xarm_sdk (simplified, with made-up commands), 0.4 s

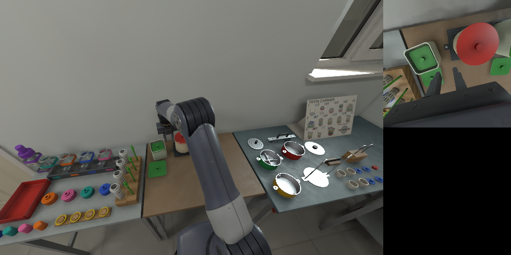R 608 180 164, -1 0 -100, 14 -99 0, 30. Base. Camera 24 141 769, 73 -12 -67, -16 -99 0
arm.set_servo_cartesian([607.5, 179.9, 164.1, -179.9, 0.4, 8.1])
arm.set_gripper_position(231)
base.move(0.0, 0.0, 0.0)

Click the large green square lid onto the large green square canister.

arm.set_servo_cartesian([578.7, 94.0, 141.0, -179.8, 0.4, 3.3])
base.move(0.0, -0.2, 0.0)
